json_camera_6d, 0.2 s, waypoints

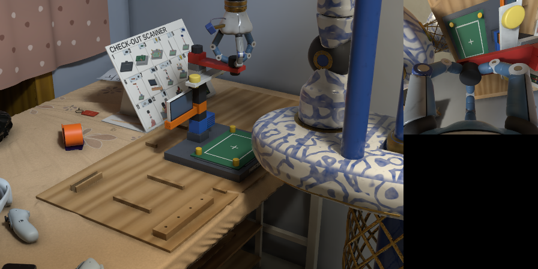R 91 -194 1700, 1 91 41, -18 -40 90, 32, tips 0 -25 132, 21 12 132, -21 11 132. Base. Camera 829, -1 -91 -42
{"arm": {"position": [0.091, -0.194, 1.700], "rotation": [-0.983, 0.086, -0.162, -0.183, -0.403, 0.897], "gripper": 0.032, "thumb": [0.000, -0.025, 0.132], "index": [0.021, 0.012, 0.132], "middle": [-0.021, 0.011, 0.132]}, "base": [0.000, 0.000, 0.000]}

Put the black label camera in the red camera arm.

{"arm": {"position": [0.092, -0.194, 1.701], "rotation": [-0.984, 0.092, -0.154, -0.178, -0.399, 0.899], "gripper": 0.017, "thumb": [0.000, -0.022, 0.131], "index": [0.015, 0.010, 0.130], "middle": [-0.015, 0.008, 0.129]}, "base": [-0.001, 0.000, 0.000]}
